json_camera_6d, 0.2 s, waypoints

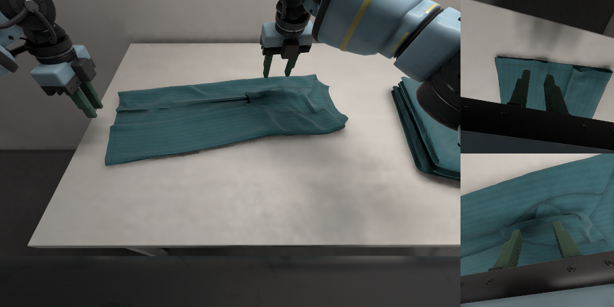R 128 -225 539, -1 41 91, 99 -9 5, 50. L -326 -108 469, 0 62 78, 0 -78 62, 24. Base. Head 0 57. Camera 1230, 0 -55 -84
{"right": {"position": [0.128, -0.225, 0.539], "rotation": [-0.101, -0.908, 0.408, 0.995, -0.089, 0.047], "gripper": 0.050}, "left": {"position": [-0.326, -0.108, 0.469], "rotation": [-1.000, 0.006, 0.002, -0.004, -0.781, 0.624], "gripper": 0.024}, "base": [0.000, 0.000, 0.000], "head": [0.000, 0.997]}

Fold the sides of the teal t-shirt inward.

{"right": {"position": [0.128, -0.225, 0.543], "rotation": [-0.100, -0.906, 0.412, 0.995, -0.089, 0.047], "gripper": 0.050}, "left": {"position": [-0.326, -0.109, 0.472], "rotation": [-1.000, 0.006, 0.002, -0.004, -0.778, 0.628], "gripper": 0.024}, "base": [0.025, 0.000, -0.002], "head": [0.000, 0.998]}
